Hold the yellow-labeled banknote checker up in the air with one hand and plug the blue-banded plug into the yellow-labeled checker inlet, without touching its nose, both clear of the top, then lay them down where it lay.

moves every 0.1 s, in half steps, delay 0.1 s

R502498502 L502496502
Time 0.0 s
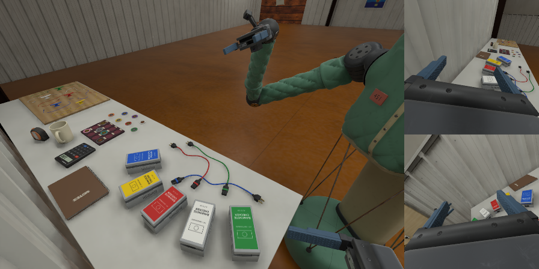C537 R528538420437507423431541560110e581638530 L527581275405507530531517594110e661673258

L497500508
L491504515500498498500
L478512529501496492500
L463518544499494488500
L450528561499492486500
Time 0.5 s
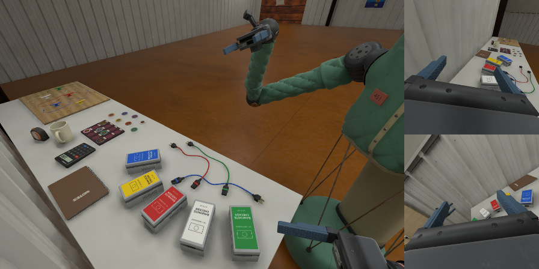C537 R528538420437507423431541560110e581638530 L522584281405512527529515595110e655673260

L441534570501492484500
L437536574501490482500
L437536574499490480500e419504551
L439536574499490482500
L439536574501490482500
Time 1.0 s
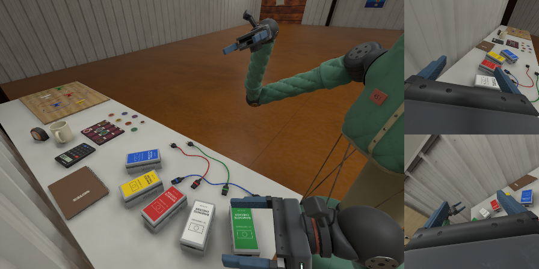C537 R528538420437507423431542560110e581638530 L504595300406528519522511597110e636675272

L441536572501490482500
R504496500 L439536572501490482500
L437536572501490480500
L439536572499490480500
L439536574499490482500e431490570
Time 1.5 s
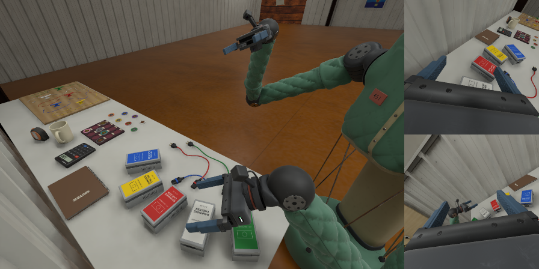C537 R528538420437507423432542560110e581638530 L487606321411544510514507599110e617673287

L441536572501492482500e436486564
L441534572501490482500e439460506
L442532568501488484500e437430452
L446530561503484486500e435406426
L448530557503478488500e429386421
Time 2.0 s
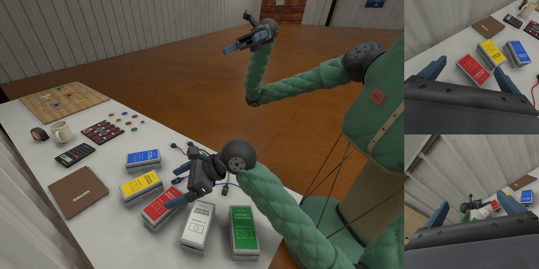C537 R528539421437507423432542560110e581638530 L470616341418558501504504600110e600659286

L453526551503472492500e424372431
L457524545504468496500e425372453
R504496500 L459522541504468496500e427384483
L459522541504466496500e423396515
L459524545504464496500e425416545
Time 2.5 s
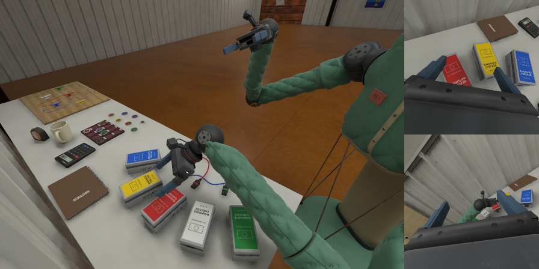C537 R528538421437507423431542560110e581638530 L457624354424562478474502597110e580627277

L457524547504464498500e429434570
L459520545504466498500e437452582
L467518540502470496500e447456579
R504496496 L476514533502478498500e456458565
R504496494 L482506523502484500500e469464548
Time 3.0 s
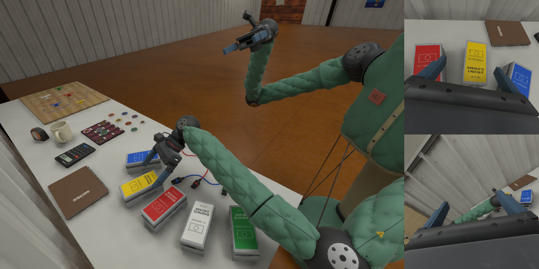C537 R528538421437507423431542560110e581637530 L446631366435564458446500584110e564611294

L494502508502492498500e482484531
Le491496519
L502498500500500500500
hold
hold
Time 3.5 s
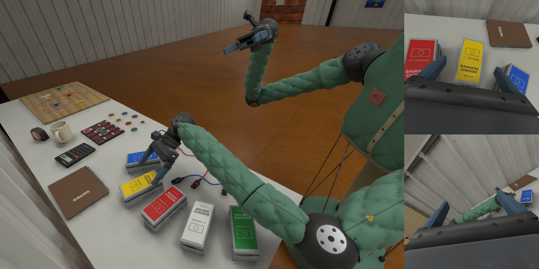C537 R528538421437507423431542560110e581638530 L445631368437564456443501582110e562609297

R502496498 L502496498
hold
L502494494
L504492494
hold
L502496500
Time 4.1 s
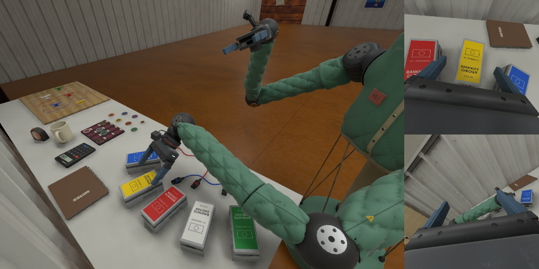C537 R528538421437507423431542560110e581638530 L445631367437564456443501582110e562609296

hold
hold
L500504496e497500510
L496514494e495494508
L489532489e494486506
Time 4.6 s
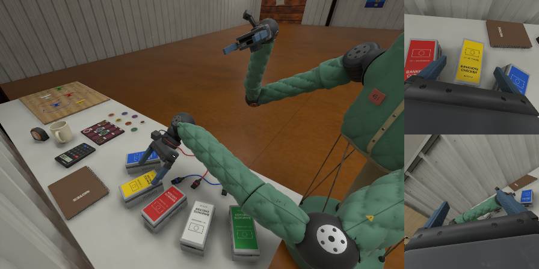C537 R528538421437507423431542560110e581638530 L444632367437564456443501582110e562608296

L483552485502500500500e490478505
L481554485e490472505
L481544485e489476511
L487528489e489482515
L494514494e491486513
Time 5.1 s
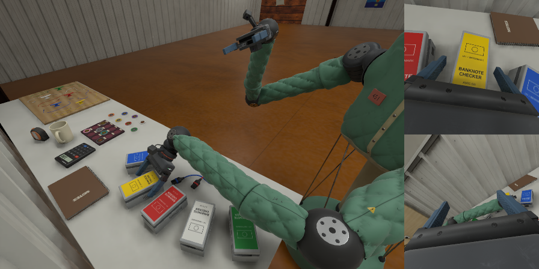C537 R528538421437507423431542560110e581638530 L439645364437564456443500582110e560600295

L498504496e493492514
hold
hold
L504498498500500500460
L502498498500500500460
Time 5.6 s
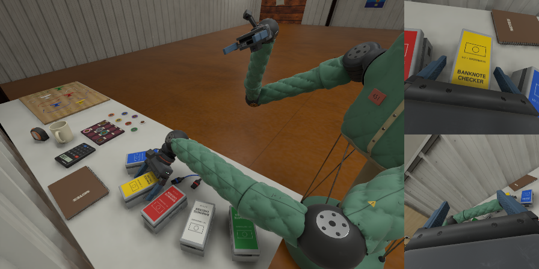C537 R528538421437507423431542560110e581638530 L438647363437565457443500582110e560599295

L502496498500500500460
L502496498500500500460
L502496498502500500460
L502498498502500500460
L502498500500500500490
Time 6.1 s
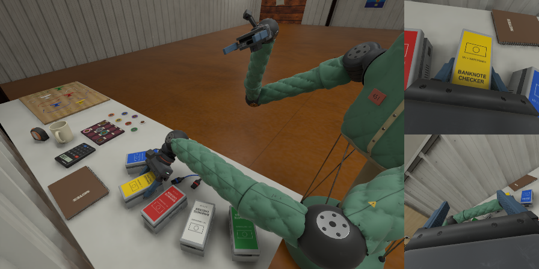C537 R528538421437507423431542560110e581638530 L438647363437565457443499582070e560599295

L502498500500500500490
L502498500500500500490
hold
L502498498
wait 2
R498508494502500500460 L502492500e495494512
R491520487504502500460 L502486500502500500500e491484511
R479540479508502499460 L502474500506500502500e492472503
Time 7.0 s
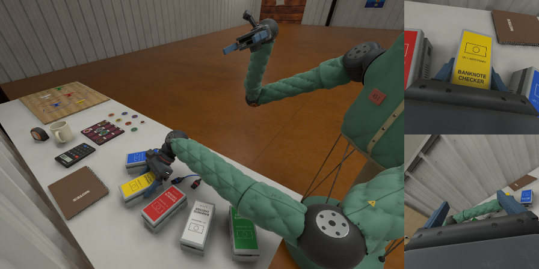C537 R527540420437508423432541560108e581639529 L438646363437565457443500582070e559596295

R472558470512504497460 L502464498510500505500e496474496
R464574466514506497469 L504462500516500505500e503490490
R456586461516506497500 L504462504522502505500e507506486
R455588459518504497500 L504466506526502508500e509514485
R453592459518506495500 L502468506529500510500
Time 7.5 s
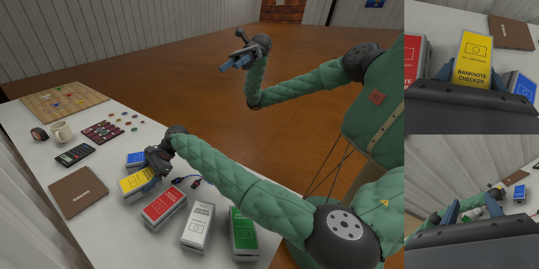C537 R517559412434519427435535568045e584644526 L438638364434568467444486582070e561593288

R453590459518506495500 L504474506529502510500
R453590459518506495500 L505476508529502510500
R454588461518506495500 L504478506529502510500
R456588461516506497500 L504478506528502508500
R454588461516506497500 L506478506528502508500
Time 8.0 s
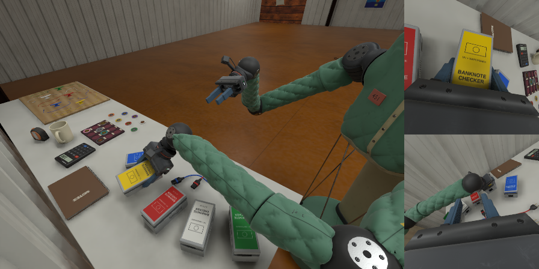C537 R503585401432533435440525576045e584650519 L439633366429569487447459575070e566598281

R452590461518506495500 L506476506529500510500
R454586461518506497500 L503476508529500510500
R454588463518506497500 L503478508529502510500e513524489
R456588463516506495500 L504476506529502510500e513522489
R456586463516506495500 L506476506530502508500
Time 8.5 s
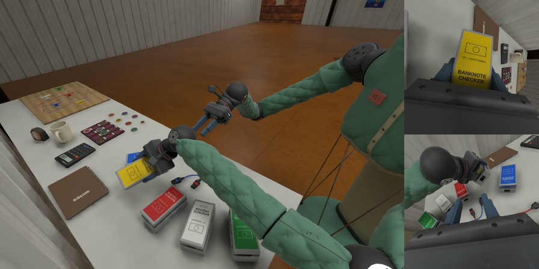C537 R489610390430546445445514582045e582654509 L439628369423564506452436560070e571603274

R454588463518506497500 L505476508530502508500
R454586463518506497500 L505476508527502510500
R458578467516504497500 L503478508525502510500
R466566472512504497500 L504478506524500508500
R477544482508504499500 L506484506516500505500
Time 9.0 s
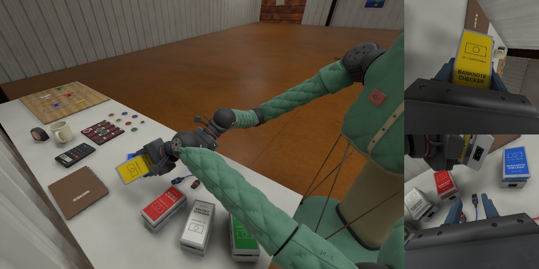C537 R476634381429556457449503586045e579656498 L440623370419554523458420542070e575611271

R487526489506502498500e489496483 L504486504510500505500
R494508498
hold
hold
hold
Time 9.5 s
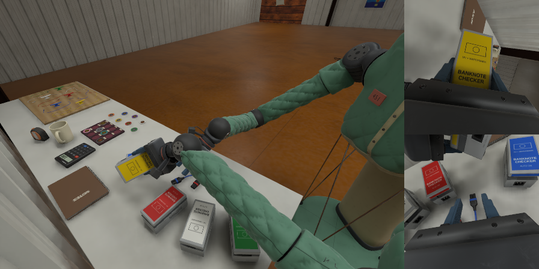C537 R474640378430558459450500587045e578656497 L440621371418551526460416537070e576612271

hold
hold
R504494502 L504496504
L504496506
hold
L502494502
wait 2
R500504500
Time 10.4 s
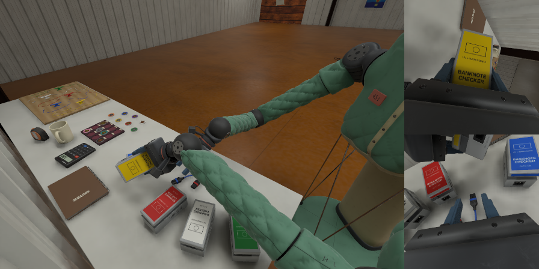C537 R474639379430558460450500587045e578656497 L440621372418551526460416537070e576612271

R496514498
R492528494
R487540489
R487540491
R492530494500500502500
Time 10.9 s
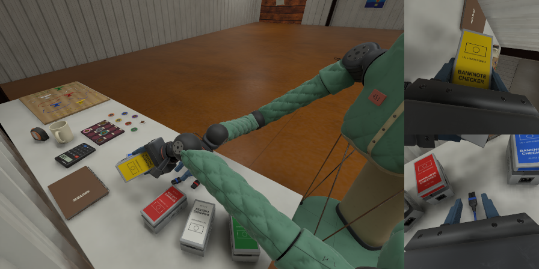C537 R471648377430558460450500587045e579658495 L440621371418551526460416537070e576612271

R498516498
R500506500
hold
R502500500
R502498502500500500460
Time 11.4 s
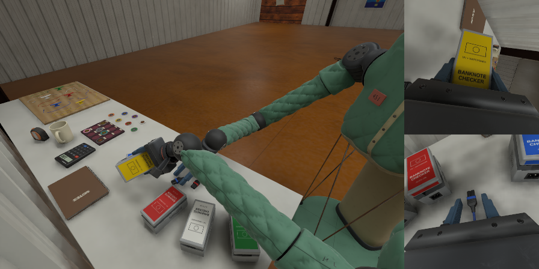C537 R470651376429558460450500587045e580659494 L440621371418551526460416537070e576612271

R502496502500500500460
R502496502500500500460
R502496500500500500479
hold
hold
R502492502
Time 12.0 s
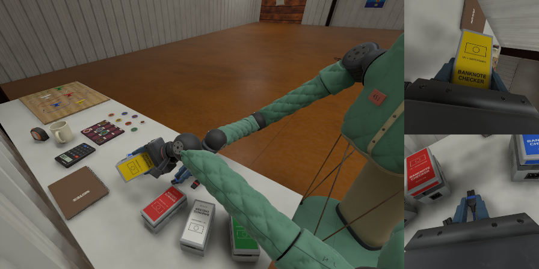C537 R470651376429558460450500587020e580659494 L440621371418551526460416537070e576612271

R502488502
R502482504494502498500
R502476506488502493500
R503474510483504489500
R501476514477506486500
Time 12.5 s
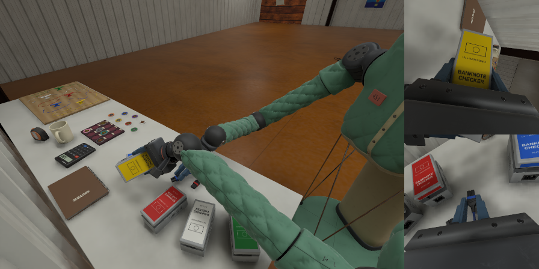C537 R470647377431558456452509587021e580659495 L440621372418551526460416537070e576612271

R501480516471506484500
R501480516469506482500
R501480518469506482500
R501480518469506484500
R501478518469506484500
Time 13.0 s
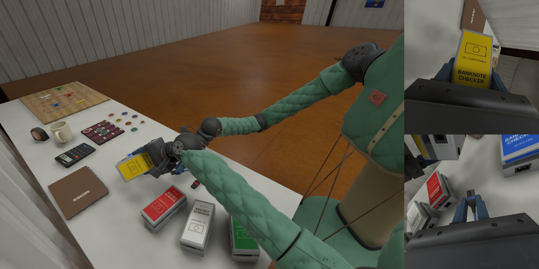C537 R470642382438554444462541583020e585664495 L440621371418551526460416537070e576612271

R501478516469506482500
R499480516469506482500 L504496504
R499478518471506482500 L503496508e493498512
R501478518471506482500 L503498512
R501478516469506484500 L503496514
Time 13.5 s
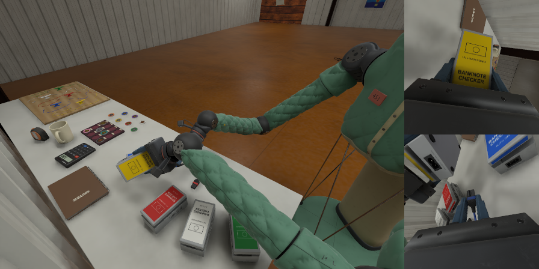C537 R470637386443547433476568569020e589668494 L440621373418551526460416537070e576612272

R499478516467506484500 L503500516
R499478518469506482500 L503498516
R501478516469506482500 L503498516500502502500
R503476512469506482500 L505498514
R505478510469506482500 L505498514
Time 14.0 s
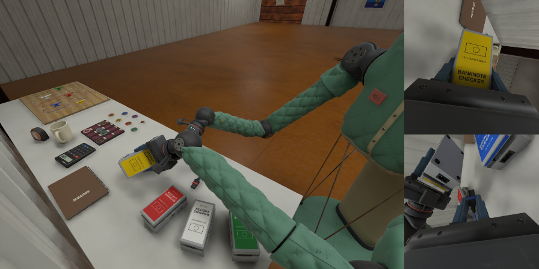C537 R469632391446535424492588546020e594673490 L440623377418551527460416537070e575613274

R505476512469506482500 L503498516500500500500
R505476510469506484500 L503496516
R505478510469506482500 L503496518
R505478510469508482500 L505498516
R503476510469508482500 L505498514e491500515
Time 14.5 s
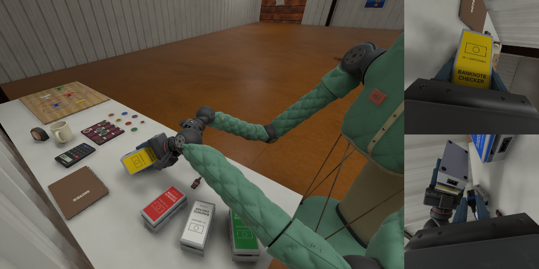C537 R470626394446521419511598518020e599678483 L441623382418551527460416537070e573614277

R505478510469506482500 L507496512
R505476510469506482500 L509494513
R503476510469506484500 L513496513
R503476512469506484500 L517492511
R505476512469506482500 L519490509
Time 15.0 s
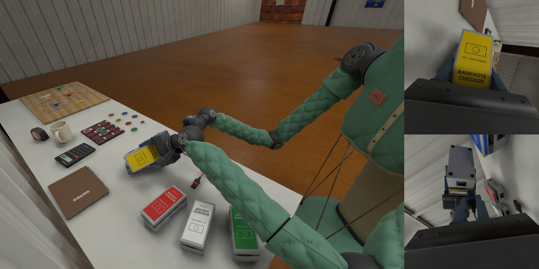C537 R471621397443506418528595488020e605683475 L443623385418551527460416537070e573614278

R505476512471506482500 L520490507
R503480510473506484500 L520490507
R503484508477506486500 L516492505
R504486506483504491500 L512492505
R502490506488502495500 L508494505
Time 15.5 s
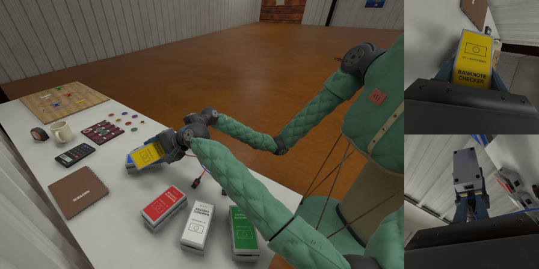C537 R471617399439495421539585465020e609686466 L447622386418551527460416537070e574615277

R502494502 L506494502
hold
hold
hold
hold
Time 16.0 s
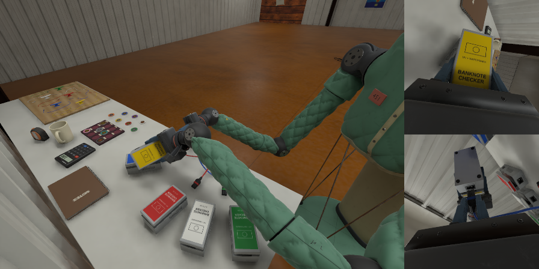C537 R471616399439494421539584463020e609686465 L448622387418551527460416537070e574615277

hold
hold
hold
R502494500498498500500 L502494502500502500500
R502492498496494502500 L504492502502504498500
R502490494496490504500 L504490502504508498500
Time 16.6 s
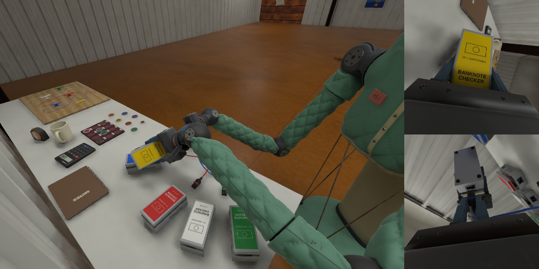C537 R471616399440493420540584463020e609686465 L448622387419551528460416537070e574615277

R502490494494486506500 L504490502504510498500
R502490494494488504500 L504490500504508498500e496488498
R502492496496492502500 L504492502504504498500
R502494498498496502500
L504496502500502500500
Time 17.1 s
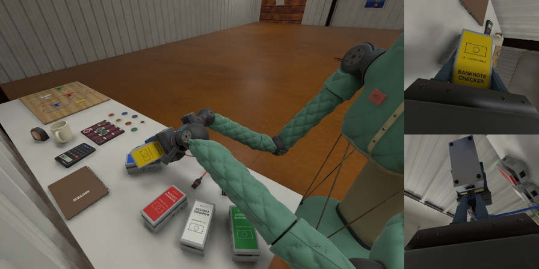C537 R471615398448488415541583463020e607685466 L448621387422552534460416537070e574613275

hold
L502494500500500500500
hold
hold
R500498500
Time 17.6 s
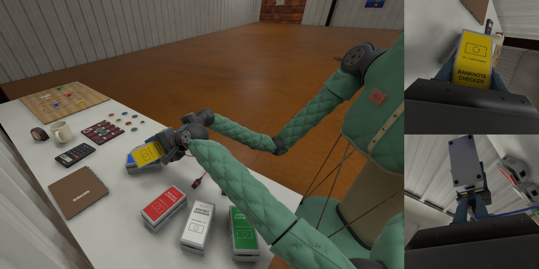C537 R471615398448488415541584463020e607685466 L448621387422552535460416537070e574612275

R496498498
R494498498 L504496502
R494500500 L506496502
R496500500 L508494503
R496498498 L510492503
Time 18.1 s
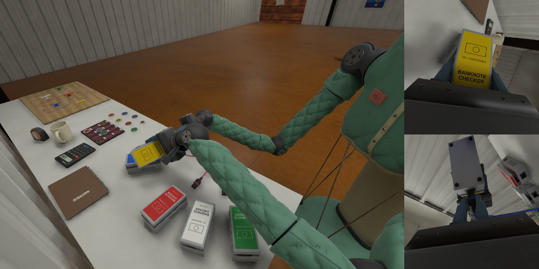C537 R470615397448488415541583463020e606684465 L448621387422552535460416537070e574613275

R494500498 L512490505
R492500499 L512492505
R490500499 L514490507
R490500497 L516490505
R488500497 L518490507
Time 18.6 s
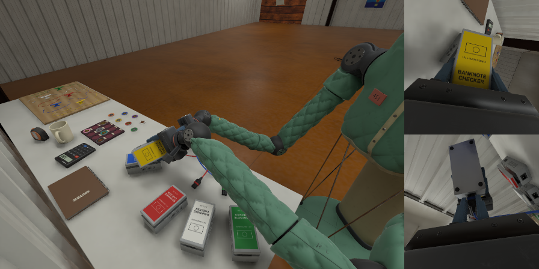C537 R468616397450487415541584463020e605683465 L450620387421552533460416537070e574613275

R486502497 L519488509
R484502495 L521488509
L519490509
R488500497502504498500
hold
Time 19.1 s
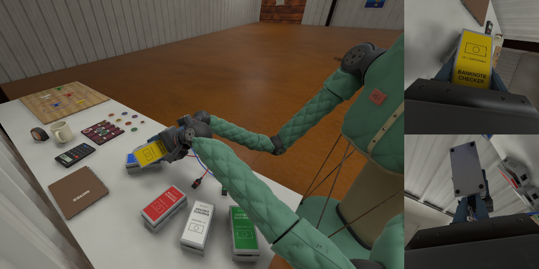C537 R467616397450487414541584464020e604683465 L450620387421552532459416537070e574614275

hold
R494498498 L513490509
R500496498 L510492507
R504494498 L504494502
R508494501 L498496500
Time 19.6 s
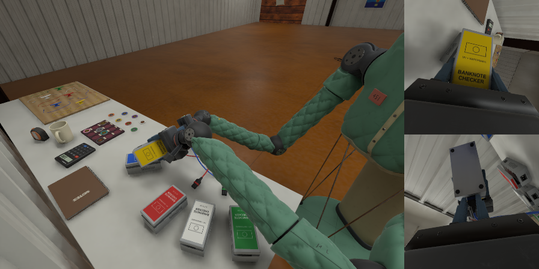C537 R468616397448488415541584463020e604683465 L450620388422552534460416537070e574613275

R508494501
hold
hold
R502496500500500500500
hold
R504496502
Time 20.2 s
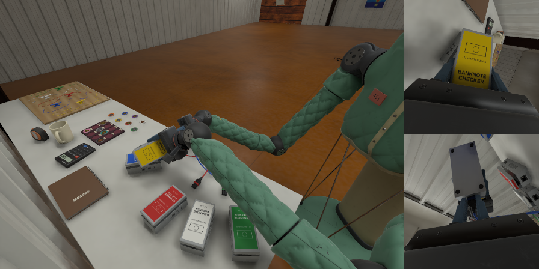C537 R468616397447489416540584463020e605684465 L450620388422552535460416537070e574613275

hold
R502496500500500500500
hold
hold
R504496502
R502496500
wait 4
R504496502500500500520
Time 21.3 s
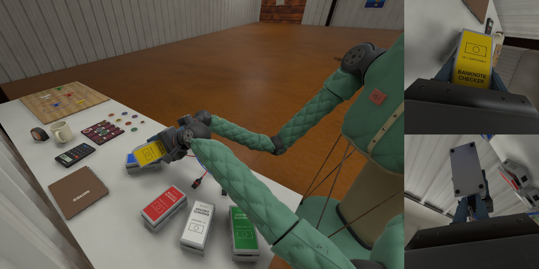C537 R467616396447489416540584463020e604683465 L450620387422552535460416537070e574613275

hold
hold
hold
R504496502
R508494505498498502500
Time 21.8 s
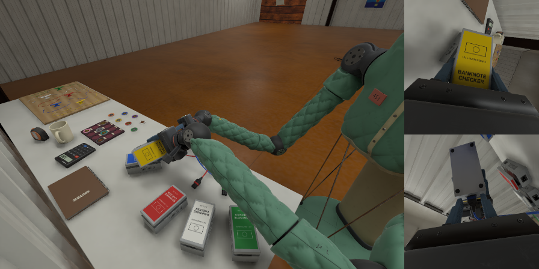C537 R468616397447489416541584463040e605684465 L449620387422552535460416537070e574613275

R513494511498496502500
R519494521
R522492531502500500500 L502496500498500500500
R527492542504500502500 L500498498496500500500
R529492544508498506500 L498500494490498499500
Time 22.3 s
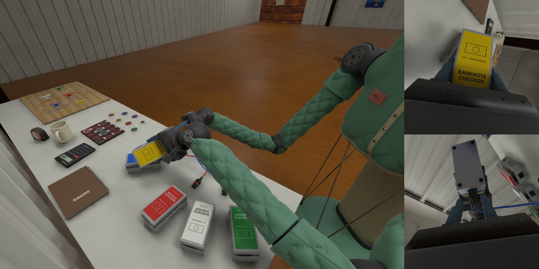C537 R473615403448489415540585465040e608685471 L449621387422553534460417538070e574613275

R528490538513496511500 L497508486482498497500
R524486530521496515500 L493514480476498494500
R521486521525496520500 L490518475468498492500
R519488517529494522500e481482543 L488518471464498492500
R517488515529494522500 L490518469464496494500
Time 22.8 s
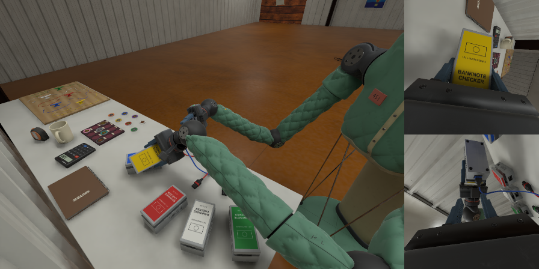C537 R478613410453499412527595484040e607682484 L446626381425564518455431557070e570606277

R517486513529494520500 L490518467464496494500e476468525
R517488513529494520500 L490518469464496492500e474464528
R517486515529496522500 L490516469464496492500
R517486515529496522500 L490516469464498492500
R519488515529494520500 L490516469464498492500
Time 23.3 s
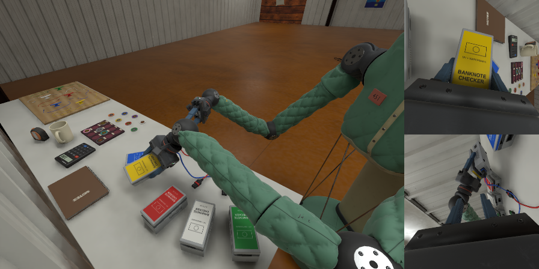C537 R482610415455514412508599512040e603676498 L443632373430571492449457575070e565597282

R517488515529494520500 L490516469464496494500
R515486515529496522500 L492520471464496494500
R517486515529494522500 L492524473464496494500
R517488515529494520500 L494528476464498492500
R517488515529496520500 L497530482468498494500
